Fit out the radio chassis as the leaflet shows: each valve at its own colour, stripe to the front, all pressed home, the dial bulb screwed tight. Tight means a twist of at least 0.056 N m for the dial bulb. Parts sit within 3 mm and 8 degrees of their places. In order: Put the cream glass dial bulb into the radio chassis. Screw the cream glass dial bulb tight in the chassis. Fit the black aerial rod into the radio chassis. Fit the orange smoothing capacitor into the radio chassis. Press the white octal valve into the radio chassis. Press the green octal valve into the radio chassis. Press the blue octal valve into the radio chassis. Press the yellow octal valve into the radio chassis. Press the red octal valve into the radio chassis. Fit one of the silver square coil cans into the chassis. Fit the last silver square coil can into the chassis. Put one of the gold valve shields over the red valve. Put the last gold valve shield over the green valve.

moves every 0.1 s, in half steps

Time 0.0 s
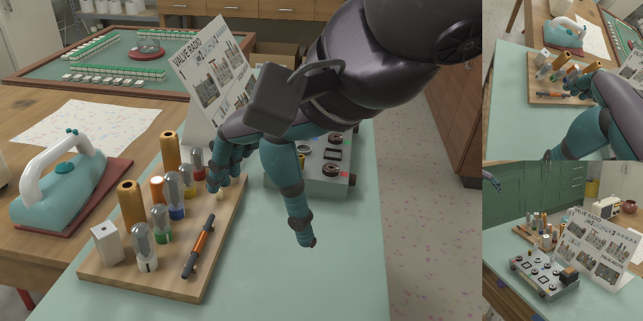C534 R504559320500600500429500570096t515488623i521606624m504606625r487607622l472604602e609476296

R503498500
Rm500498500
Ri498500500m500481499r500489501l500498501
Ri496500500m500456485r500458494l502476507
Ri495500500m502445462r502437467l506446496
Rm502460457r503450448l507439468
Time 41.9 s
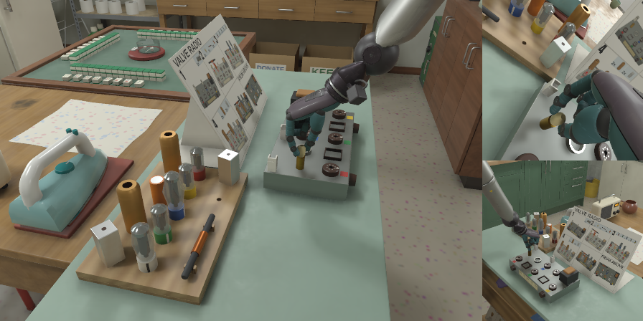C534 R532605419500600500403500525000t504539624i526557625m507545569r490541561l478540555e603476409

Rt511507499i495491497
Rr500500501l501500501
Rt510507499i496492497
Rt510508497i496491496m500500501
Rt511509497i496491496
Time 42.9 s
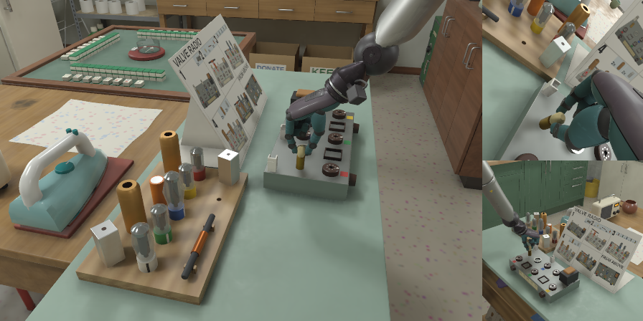C534 R532605419500600500403500525003t515534625i516561626m507545570r490541562l479540556e603476409

Rt502497500i499503500
Rt501495499i499504499
Rt498497499i501503499
Rt492499500i506501500
Rt488503500i511497500
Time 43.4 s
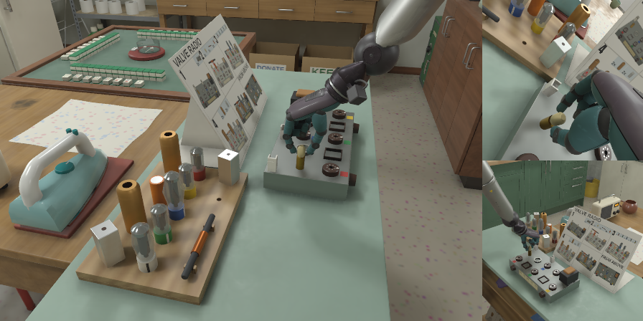C534 R532605419500600500403500525009t511530624i519565625m507545570r490541562l479540556e603476409

Rt488506500i512494500
Rt494507500i507493500
Rt502509499i499492499
Rt508512498i494488497
Rt510512498i494488496
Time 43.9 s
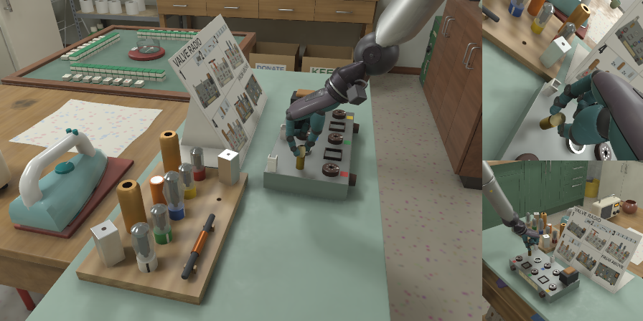C534 R532605419500600500403500525000t505539624i526556625m507545570r490541562l479540556e603476409

Rt510507499i496492497
Rt510507499i496492497
Rt511507498i496492497
Rt511508497i496491496
Rt511510497i496490496
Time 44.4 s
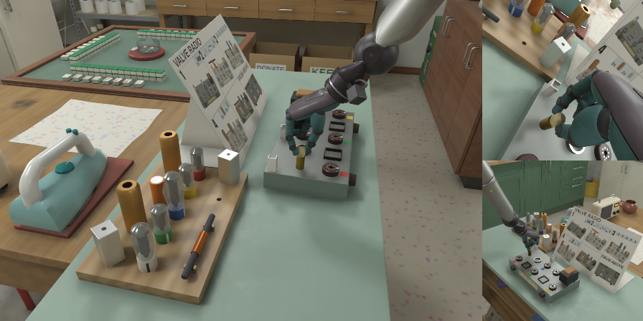C534 R532605419500600500403500525001t509536624i522559626m507545570r490541562l479540556e603476409

Rt511511496i496490496
Ri496489496
Rt508513495
hold
Rt502498500i499502500
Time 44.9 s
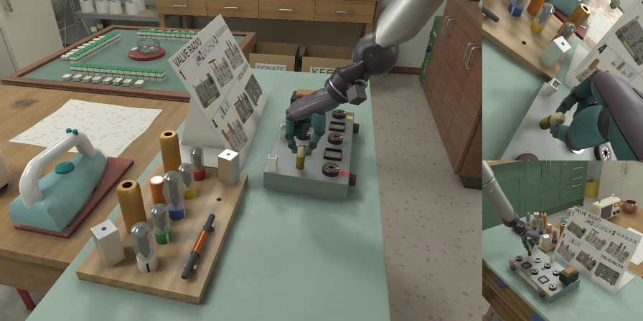C534 R532605419500600500403500525003t515534624i516561626m507545570r490541562l479540556e603476409

Rt501495500i499505500
Rt500496500
Rt495498500i504502500
Rt489502500i509498500
Rt487505500i512495500
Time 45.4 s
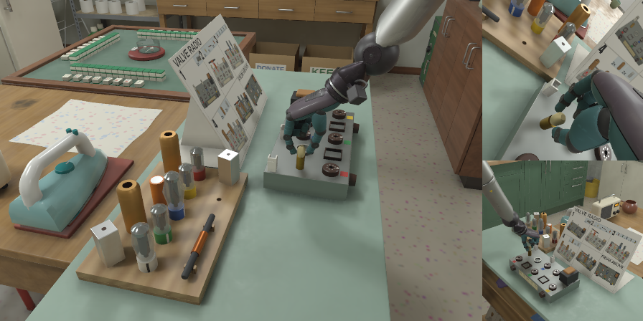C534 R532605419500600500403500525008t508531625i522564626m507545570r490541562l479540556e603476409

Rt491507499i509494499
Rt499508499i502492499
Rt506511499i496490498
Rt510512498i494488496
Rt510507499i495492497
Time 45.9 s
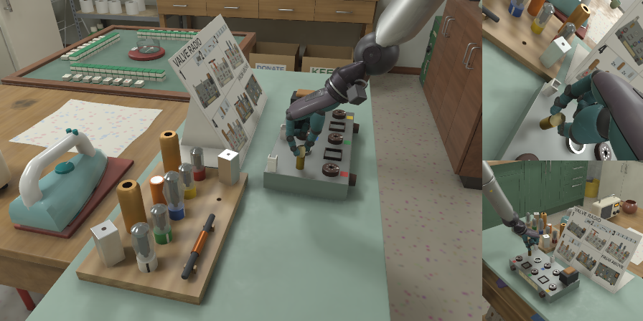C534 R532605419500600500403500525000t505539624i525557625m507545570r490541562l479540556e603476409

Rt510507499
Rt511507498
Ri497491496
Rt511509497i496490496
Rt511510496i495490496
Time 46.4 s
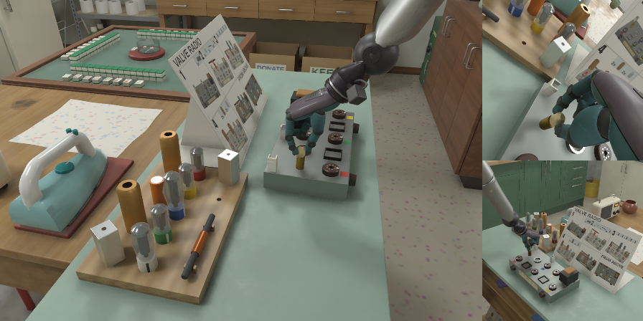C534 R532605419500600500403500525001t509536625i521560626m507545570r490541562l479540556e603476409

Rt510511496
Ri497488496
Rt507513496
Rt502499500i498501500
Rt502496500i499504500
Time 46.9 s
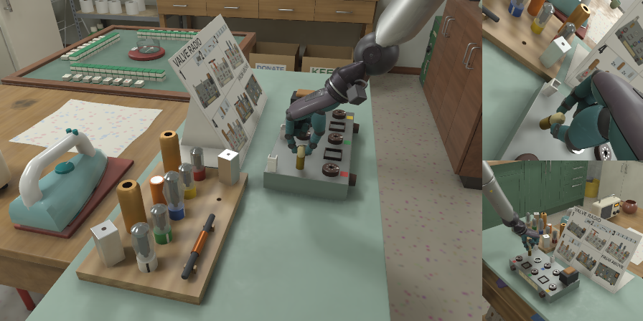C534 R532605419500600500403500525005t514533625i515562626m507545570r490541562l479540556e603476409

Rt502495500i500504500
Rt498497500i502503500
Rt492500500i508500500
Rt487504500i511496500
Rt488506499i511494499
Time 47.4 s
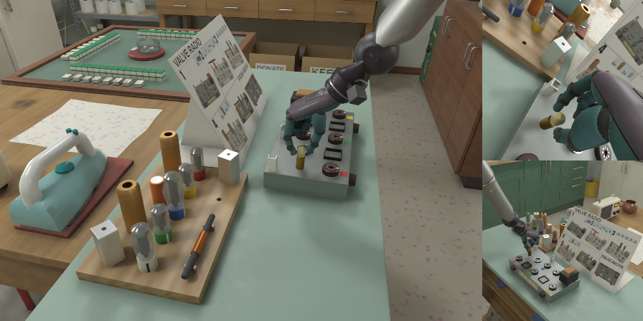C534 R532605419500600500403500525007t505532625i525563626m507545570r490541562l479540556e603476409

Rt495508499i505493499
Rt504510499i498491498
Rt509512499i494488497
Rt511508500i495491498
Rt510507499
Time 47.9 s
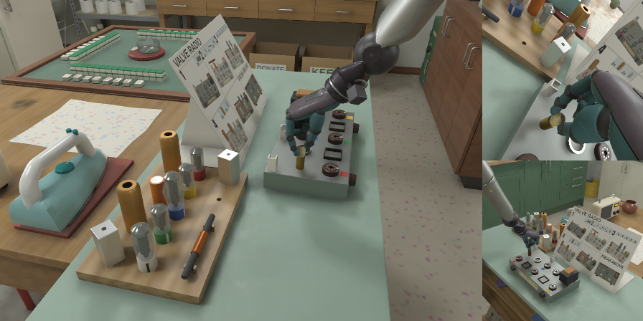C534 R532605419500600500403500525000t505539625i525557626m507545570r490541562l479540556e603476409

Rt510507498i496492497
Rt511507497i496492496
Rt511508497i495491496
Rt512509497
Ri496490496
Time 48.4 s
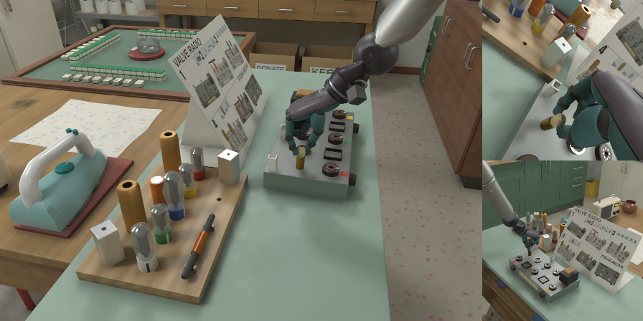C534 R532605418500600500403500525000t506537624i521558626m507545570r490541562l479540556e603476409

Rt513511496i496490496
hold
Rt510498500i497502500
Rt509497500i499504500
Rt507495500i499505500
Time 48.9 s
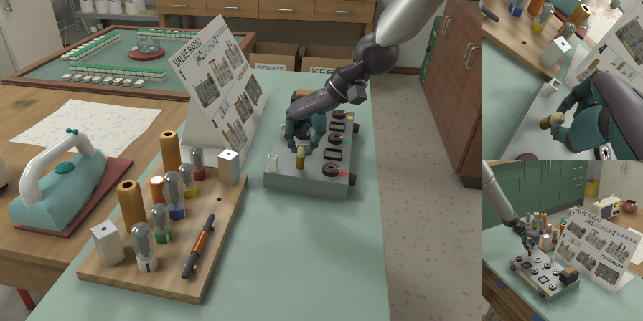C534 R532605419500600500403500525006t515533624i515563626m507545570r490541562l479540556e603476410

Rt501496500i501503499
Rt494498501i505501500
Rt489503500i510498500
Rt487506500i511495500
Rt492507500i507493500
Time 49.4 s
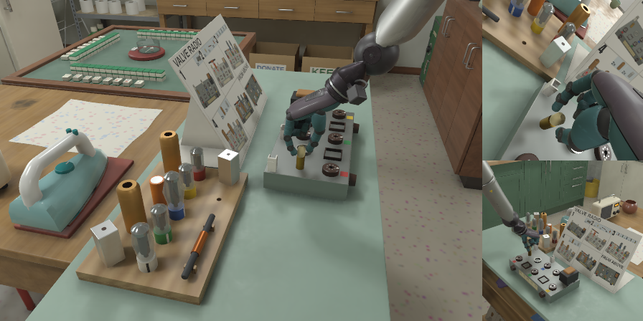C534 R532605419500600500403500525005t503533624i527562625m507545570r490541562l479540556e603476409

Rt500509500i501492499
Rt508511499i496489498
Rt510512498i494488497
Rt510507499i495492497
Rt510507499
Rt511507498
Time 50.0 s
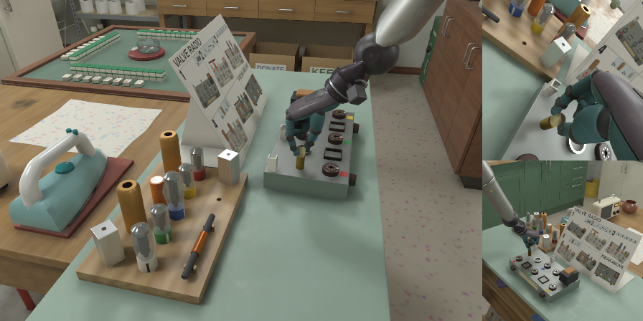C534 R532605418500600500403500525000t505539624i524557626m507545570r490541562l479540556e603476409

Rt512508497i496492496
Ri495491496
Rt513509497i495491496
hold
Rt515510497i497490497
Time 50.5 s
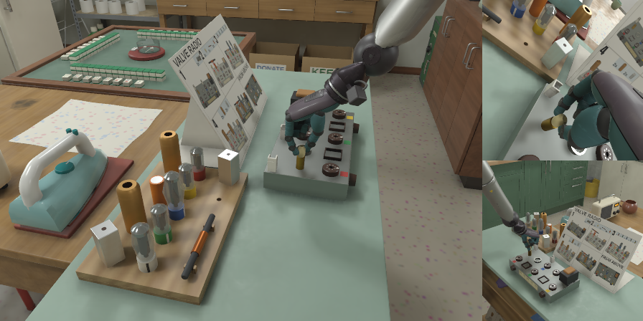C534 R532605418500600500403500524000t504537623i519558625m507545570r490541562l479540556e603477410

hold
Rt511508498i499491497
Rt508500500i500498499
Rt506493501i499505500
Rt506493501i499506500
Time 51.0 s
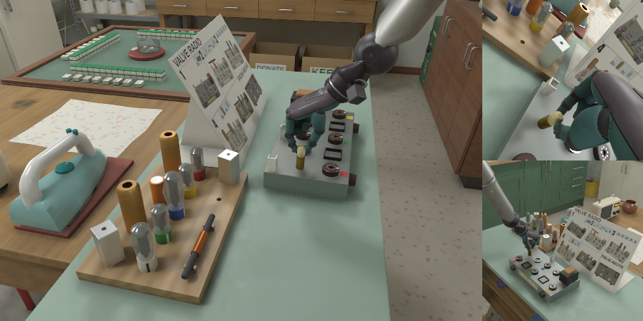C534 R532605419500600500403499525004t512534624i515562626m507545570r490541562l479540556e603476410

hold
Ri500502500
Rt499499500
Rt500501500
Rt500499500i500499500m500500502r500500501
Rt500498500m499499504r500499503l500500502
Rm499499504r500499503
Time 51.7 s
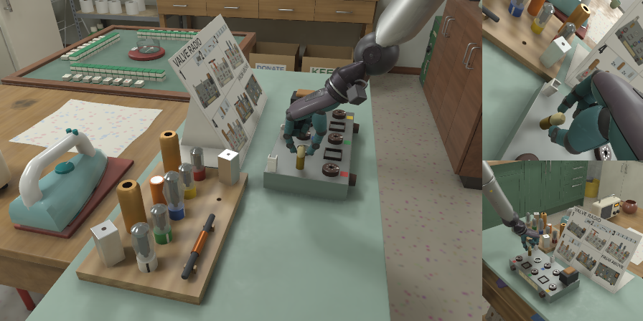C534 R532605419500600500403500525010t515529624i515565626m506544572r490541564l479540557e603476409

R502494499t500494500i500505500r500499503
R502478499l500500501
R502464499t500494500i500506500
R502456499
R502460499l500499501
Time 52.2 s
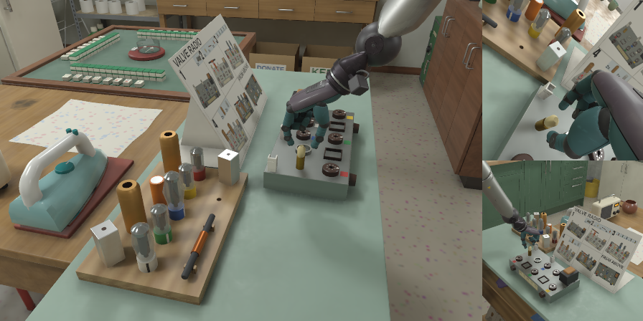C534 R532600419500600500403499525020t515522624i515571626m506544574r490540566l478540558e605473408

R502474499
hold
R501494497l501500501
hold
hold
hold
